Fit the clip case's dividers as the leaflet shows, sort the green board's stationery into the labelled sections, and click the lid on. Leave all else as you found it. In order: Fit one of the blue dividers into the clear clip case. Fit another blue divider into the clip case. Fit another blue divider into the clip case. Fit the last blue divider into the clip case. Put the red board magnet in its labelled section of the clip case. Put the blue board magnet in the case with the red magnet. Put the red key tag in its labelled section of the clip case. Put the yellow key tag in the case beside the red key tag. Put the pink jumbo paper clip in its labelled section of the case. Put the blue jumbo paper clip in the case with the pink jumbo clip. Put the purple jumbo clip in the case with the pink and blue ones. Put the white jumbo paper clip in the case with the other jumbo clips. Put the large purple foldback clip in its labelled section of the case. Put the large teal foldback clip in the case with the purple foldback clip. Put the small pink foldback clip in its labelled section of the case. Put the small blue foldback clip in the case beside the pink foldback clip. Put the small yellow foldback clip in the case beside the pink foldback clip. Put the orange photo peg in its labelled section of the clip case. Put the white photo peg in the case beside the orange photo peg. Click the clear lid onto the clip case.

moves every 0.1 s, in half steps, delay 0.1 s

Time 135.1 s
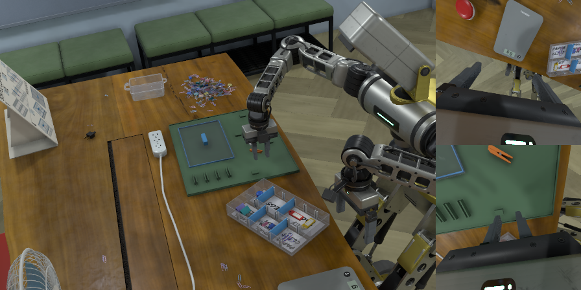C535 R509793647499600500598501519031e551726707 L558742495500600500463500593110e623704471

R495502606500522500500
R495502606502520498500
R495502604502520498500e559524523
R495504604500522500500e556526518
R497504605500522500500e552522516
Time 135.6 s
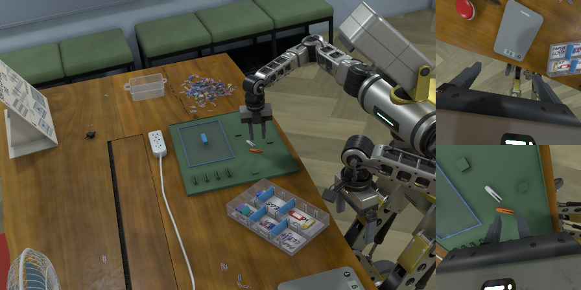C535 R507793673500600500600500501031e567731715 L558742495500600500463500593110e623705471

R497504605502522500500e541514510
R495506604502522500500e531512507
R495506604500522500500e523506505
R495506604500522500500e516508502
R495506604502522500500
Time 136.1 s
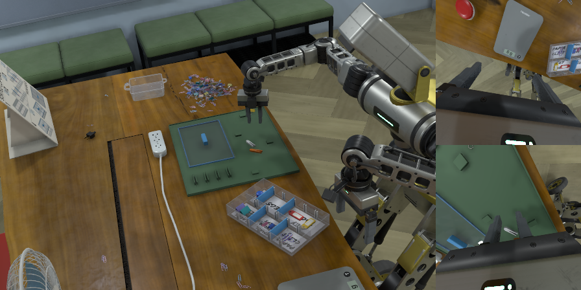C535 R507794703500600499598500480031e577735718 L558742496500600500463500593110e623705471

R495508604502520500500
R495510604502520500500
R494510600502520500500
R496510582502518500500
R498508558502512500500
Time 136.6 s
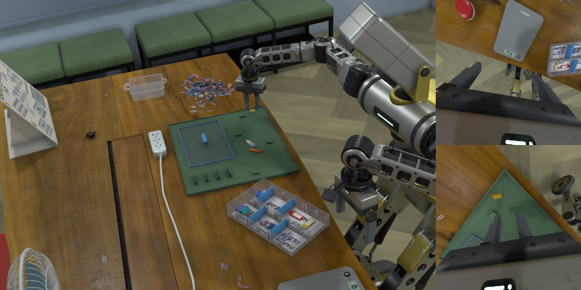C535 R505797734500600499591500459031e575734717 L558742496500600500463500593110e623705471

R498504530502506500500
hold
hold
R500500500
R500502500500500500494
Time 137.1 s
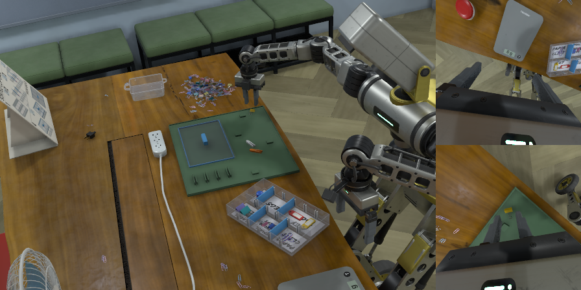C535 R505798740500600500589500455031e573733717 L558741495500600500463500593110e623705471

R497518495500496500500
R495536489500494500500e494504497
R495538491500494500500e492506497
R496532497
R500518500
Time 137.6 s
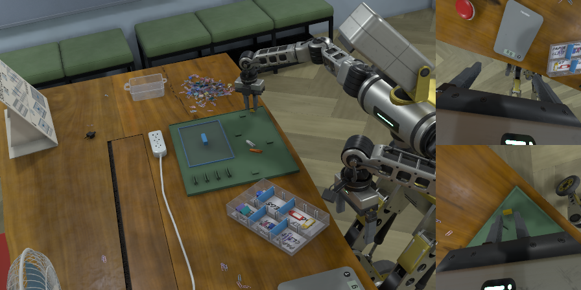C535 R505804738500600500591500458025e572734716 L558742496500600500463500593110e623705471

R502506500
hold
R500500500500500500475
hold
hold
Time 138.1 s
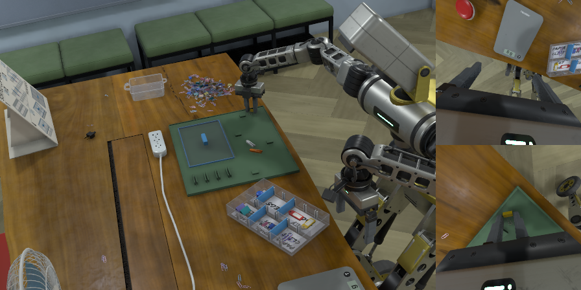C535 R505806738500600500591500459018e571734716 L558741495500600500463500593110e623705471

hold
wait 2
R500474500
R499452494500498500500
R501458466500484500500
R501476436500470500500
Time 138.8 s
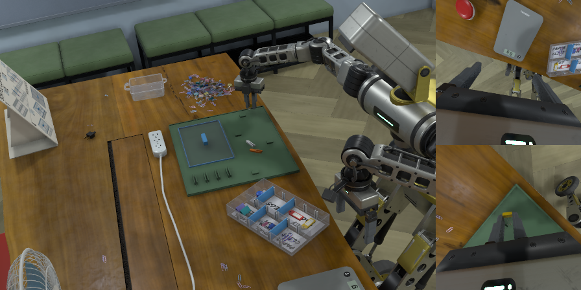C535 R504800737500600500592500461018e572734716 L558741496500600500463500593110e623705471

R501484421500464500500
R499486419500462500500e512508502
R499488419500462500500
R500488417498462500500
R500488417498462498500
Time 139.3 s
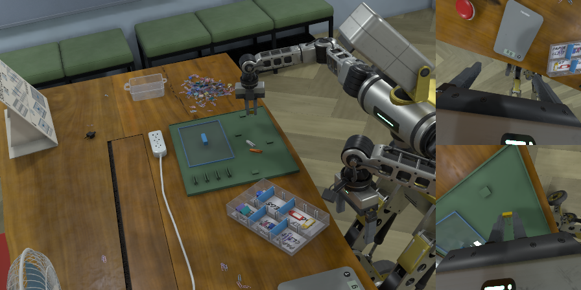C535 R504795715499600501600501495018e577735717 L558741496500600500463500593110e623705471

R500490417498462500500
R500492417500462500500
R499492419500462500500
R499492419498462500500
R500494417498462500500
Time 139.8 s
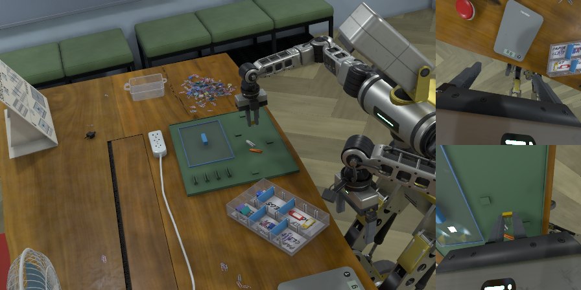C535 R504793692500600500595500531018e573733717 L558741495500600500463500593110e623705471

R500494417500462500500
R500496417500464500500
R500496417500464500500
R500496417500462500500
R500496417498462500500
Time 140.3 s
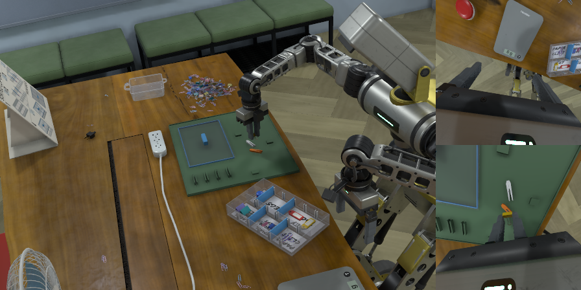C535 R504791669500600501577500563018e563730713 L558741496500600500463500593110e623705471

R499496419498462500500
R499496419500462500500e444476466 Le500500500
R500498417500462500500
R500496417500462500500
R500500417500462500500
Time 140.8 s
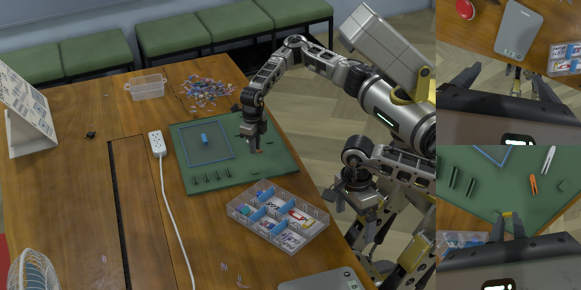C535 R504791646500600500549500587018e548724705 L558741495500600500463500593110e623705471

R499500419498464500500
R499500419498464500500
R500500417500462500500
R500500417500462500500
R500500417498462500500e457486431
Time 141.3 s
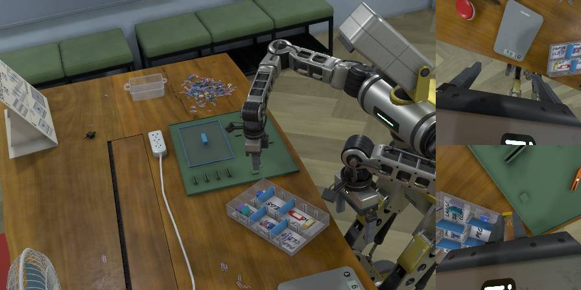C535 R504791623500600501515499599018e533721690 L558741496500600500463500593110e623705471

R500502417498462502500
R500502417500462502500
R500502417500462500500
R499504419500464500500
R499504419498464500500
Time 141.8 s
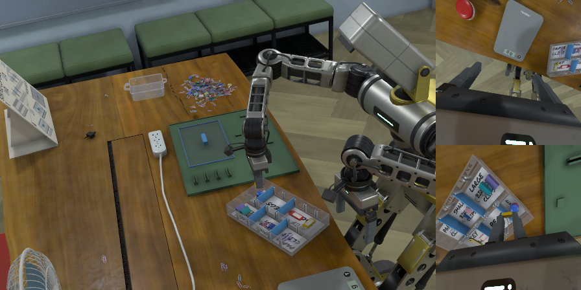C535 R504791600500600501478499598018e522719670 L558742495500600500463500593110e623705471

R499506419498462500500
R500508417500462500500
R500510417500462502500
R499510421500464502500e497506423
R500508431498468500500e500506429
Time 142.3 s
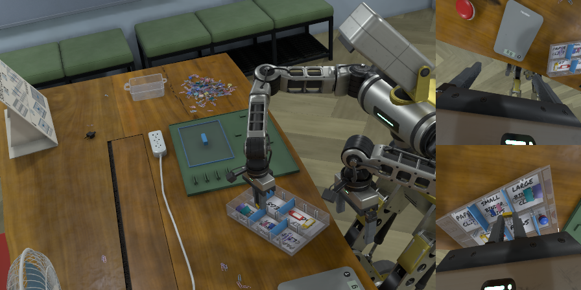C535 R504793577500600500445500583018e518721648 L558742495500600500463500593110e623705471

R500508443498474500500
R499506467500486502500
R499502490500496502500
hold
hold
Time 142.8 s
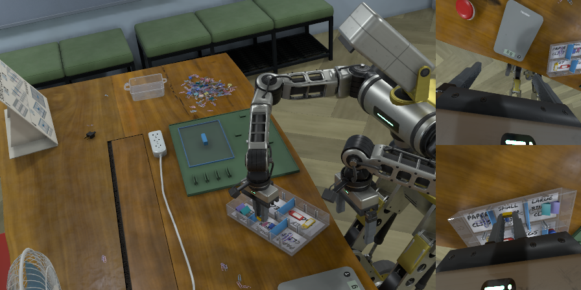C535 R504795567499600500432500574018e518723636 L558741496500600500463500593110e623705471

R505506507500500498500
R511516510
R509530507
R504540503
R500538500
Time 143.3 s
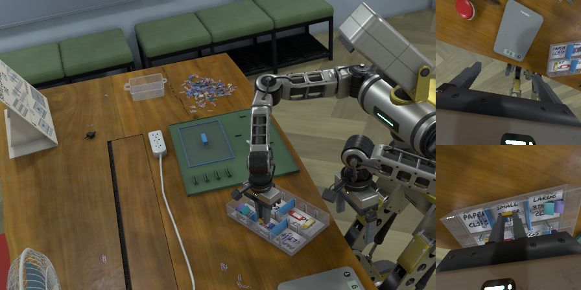C535 R506800568500600500432500574018e518724637 L558741496500600500463500593110e623705471

R500532500
R500524500
R500518500500500500510
R500510500500498500507
hold
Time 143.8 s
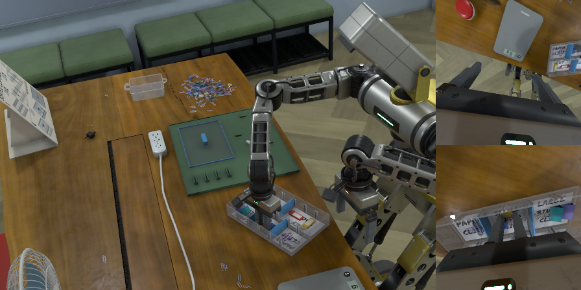C535 R506806568500600500432500573027e518728636 L558741496500600500463500593110e623705471

hold
hold
hold
R500486500
R500468500
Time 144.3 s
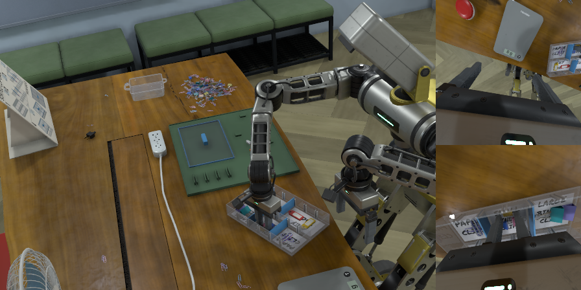C535 R506806568500600500432500573025e518729636 L558742496500600500463500593110e623705471

R498450498
R499444506500504500500
R499456546500516500500
R500474585500528500500
R499488605500534500500
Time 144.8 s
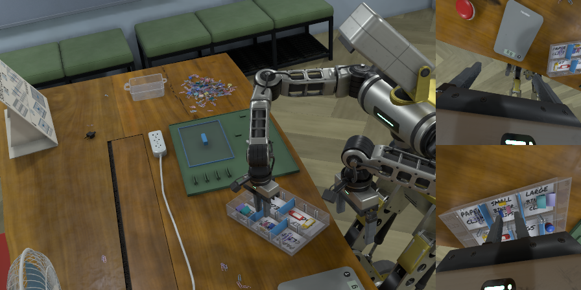C535 R505794575500600500438500578025e518722642 L558742495500600500463500593110e623705471

R499492607500536500500
R499494607500536498500e522488602
R499496609500534498500e529488595
R499500609502534498500e535496594
R499500607502536500500
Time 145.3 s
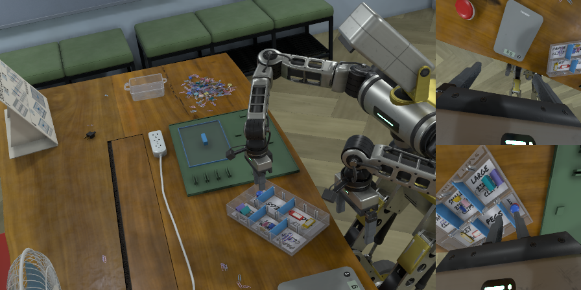C535 R505793605500600499468501595025e522719670 L558742495500600500463500593110e623705471

R499500607500536500500
R499504607500534498500
R497506607502534498500
R499506607502536500500
R499506609502536500500
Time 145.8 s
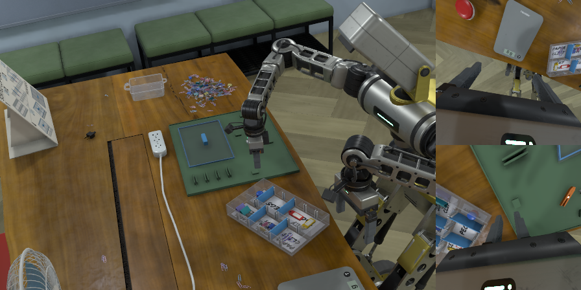C535 R505793635500600500501500600025e537722695 L558742495500600500463500593110e623705471

R499510607500534500500
R497512605500534500500
R500514601502534500500
R500514583502528500500
R499512561500520500500
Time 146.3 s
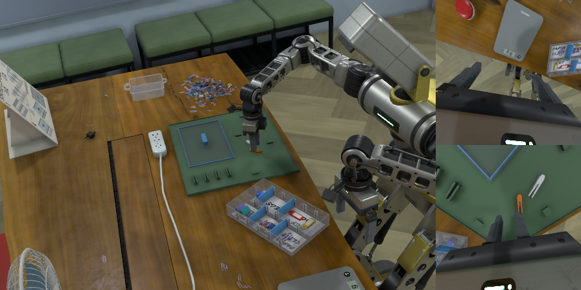C535 R505797665500600500536500593025e559729712 L558741496500600500463500593110e623705471

R497508532500510500500
hold
R500500500
hold
R500502498
R502518498
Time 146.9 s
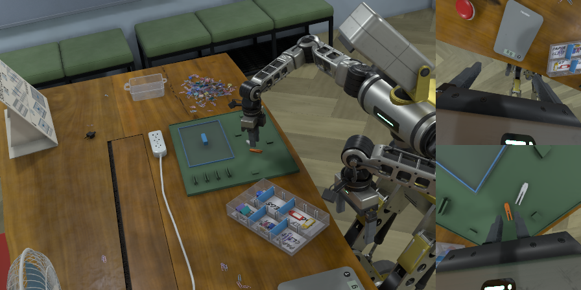C535 R504798670500600500540500592025e561730713 L558741496500600500463500593110e623705471

R505536497502498498500
R502540498
R500532500
R500518500
hold
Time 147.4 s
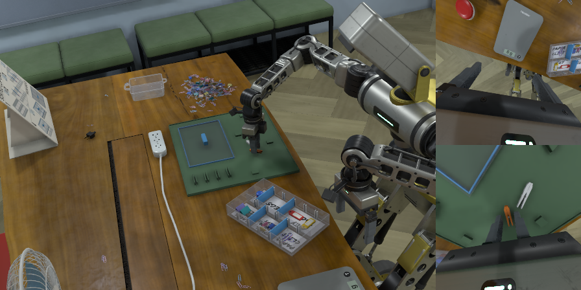C535 R505805669501600501539499592025e559730712 L558741495500600500463500593110e623705471

hold
R500500500500500500475
hold
hold
hold
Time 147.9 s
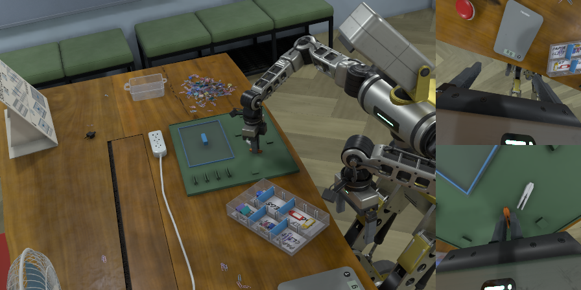C535 R505806669501600501539499592010e559730711 L558741496500600500463500593110e623705471

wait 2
R500474500
R501450494500498500500
R506452471500486500500
R510464445500472500500
R510472431500466500500
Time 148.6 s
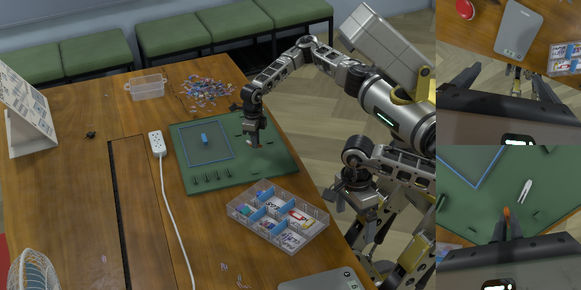C535 R506798666500600500535499594010e559729712 L558741496500600500463500593110e623705471

R510478427500466500500
R511482425500466500500e456480471 Le500500500
R511486425498466500500e454474467
R511486425498466500500e453476463
R513490423500466498500e451484461
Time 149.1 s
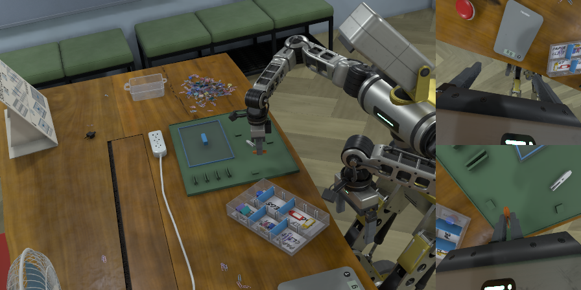C535 R508792646500600501503499600010e548725705 L558742495500600500463500593110e623705471

R511494423500464500500e450488454
R511496423498466500500e451482447
R511498423498466500500e453484445
R511500425500466500500e456490443
R513504425500466500500e457490435
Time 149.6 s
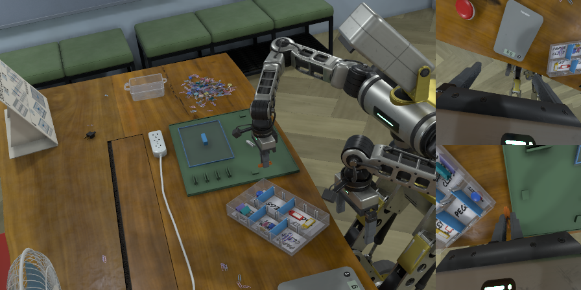C535 R511790625500600501469499595010e534720691 L558742495500600500463500593110e623705471

R513506423498466500500
R513510423498466500500
R510514427500466500500
R509514439500472500500
R507514452498478500500
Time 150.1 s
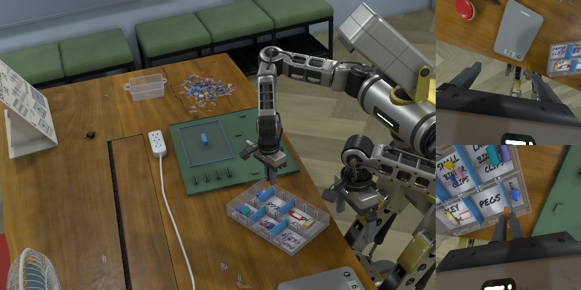C535 R515793604500600501440499580010e523719672 L558741496500600500463500593110e623705471

R504510474498488500500
hold
hold
hold
hold
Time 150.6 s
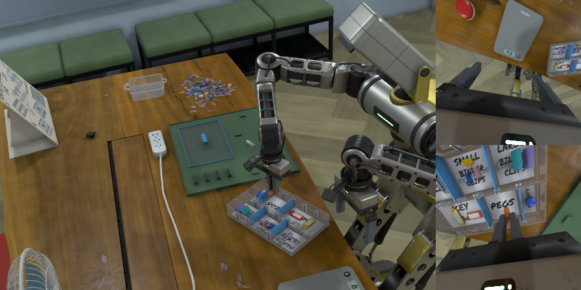C535 R516795597501600500432500574010e521720666 L558741496500600500463500593110e623705471

R498520500
R498542502500498502500
R500548502
R500544500
R500532500
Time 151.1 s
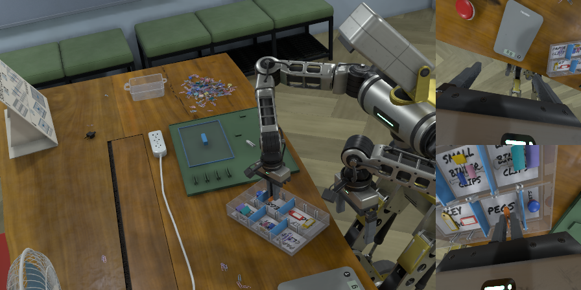C535 R516803597500600500432500573010e520724665 L558741496500600500463500593110e623705471

R500520500500500500510
R500508500500500500507
hold
hold
hold
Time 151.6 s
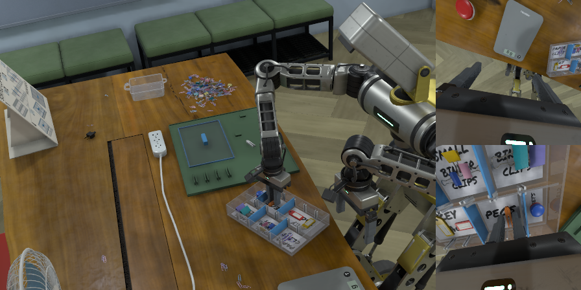C535 R516807597500600500432500573017e520726664 L558741495500600500463500593110e623705471

hold
R500484500e500486498
R500466500
R500450500
R499446506500498500500
R493458533500484500500
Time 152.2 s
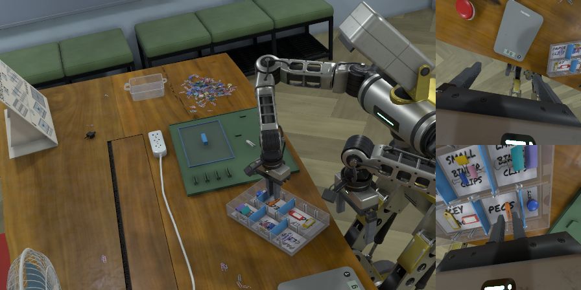C535 R516799597500600500431500573017e520722666 L558742495500600500463500593110e623704471

R489476563500470500503
R487488577500464500500
R485492577500462500500
R487494577502462498500
R487496579502462498503
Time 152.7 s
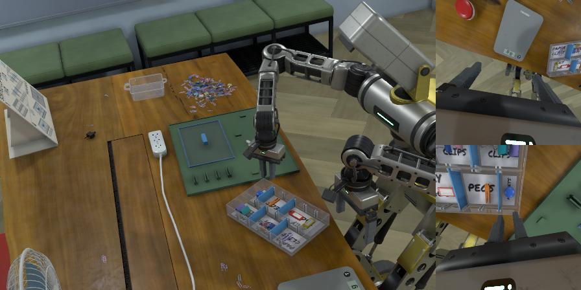C535 R512793615500600500413500549020e528720682 L558742495500600500463500593110e623704471

R485498579500462500500
R485498579500462500500
R485498579502462500500
R485500579502462500500
R485502579500462500500
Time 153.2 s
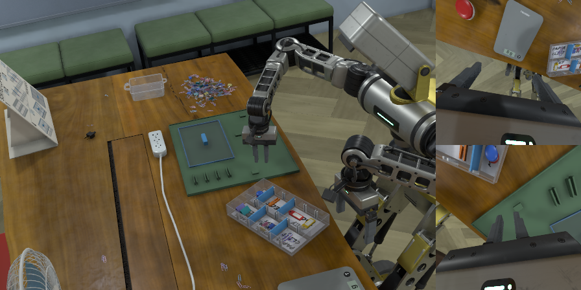C535 R508792637500600500401500515023e540723698 L558741495500600500463500593110e623704471

R487504577500462500500
R487504577500462500500
R485504579502462500500
R485508579502462500500
R485510577500462500500
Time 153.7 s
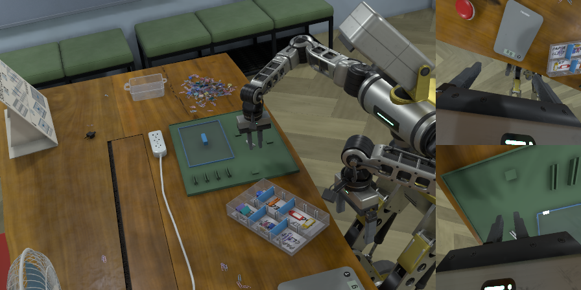C535 R504793659500600500402500479023e554727709 L558741496500600500463500593110e623704471

R485510577500462500500
R487510575502464500500
R488512567502468500500e525512512
R490514553500472500500e518510505
R494508529500484500500e510504501
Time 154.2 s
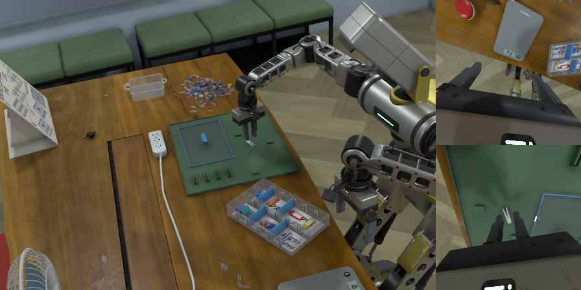C535 R501797679500600500415500448023e563730713 L558742496500600500463500593110e623705471

R499502510e502500498
Re500502500
hold
R500502500
R500518500
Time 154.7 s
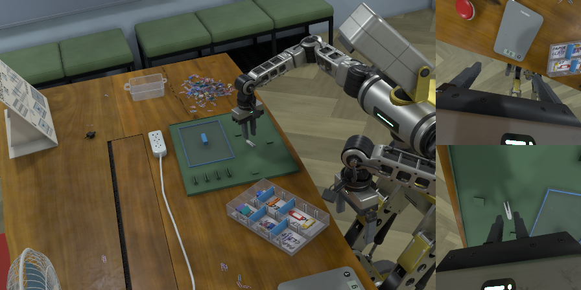C535 R500797682500600500417500444023e564731714 L558742496500600500463500593110e623705471

R500538502
R500542502
R500534500
R500518500
hold
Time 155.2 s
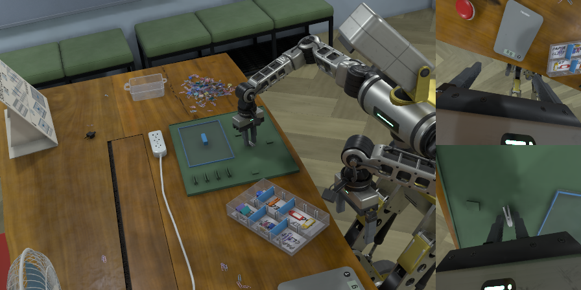C535 R500806682500600500417500444023e562731713 L558741496500600500463500593110e623705471

R500500500
R500500500500500500477
hold
hold
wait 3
R500474500
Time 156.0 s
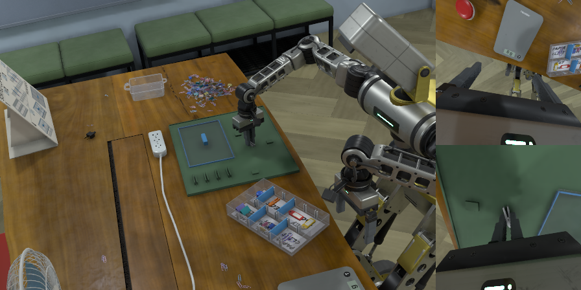C535 R500806682500600500417500444010e562731713 L558741496500600500463500593110e623705471

R501452494500502500500
R507454465500516500500
R513466435500530498500
R516474419500536498500
R518478416500538500500
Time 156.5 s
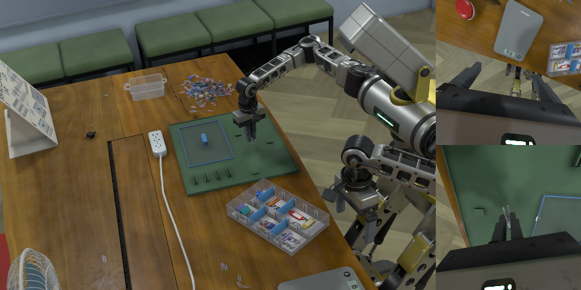C535 R502797674500600500411500455010e562730713 L558741496500600500463500593110e623705471

R518482416500538500500
R516486415500538500500e457480476 Le498500500
R516488415500538500500e454476471
R516488415498538500500e452478467
R518494414498538500500
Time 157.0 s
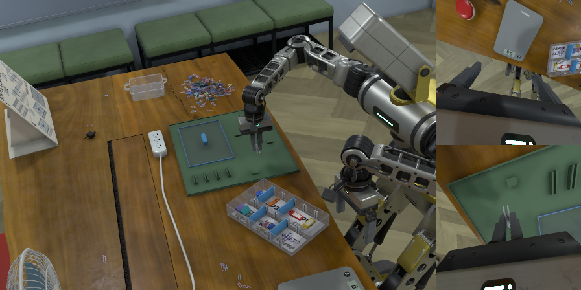C535 R506792651500600501401500489010e550726707 L558742495500600500463500593110e623705471

R518496414500538500500
R518496414500540500500
R516498413498540500500
R516500413498538500500e450482438
R518502416500538500500e451484430
